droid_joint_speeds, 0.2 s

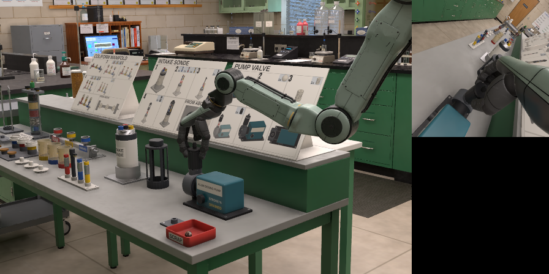R joints -9 20 94 -5 -78 9, 700 99 159, 0 1 -100, 100 -1 0, 35, tips 19 29 148, 32 83 150, 8 83 149, -13 51 68. Torso joints 738. Base. Camera -402 1423 578, 61 -76 -21, -78 -62 -2

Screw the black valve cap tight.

[-0.31, 0.08, -0.12, -0.95, -0.29, 1.49, 0.83, 0.000, 0.000, 0.000, 0.000, 0.000, 0.000, 0.000, 0.000, 0.000, 0.000, 0.000, 0.000, 0.000, 0.000, 0.000, 0.00]
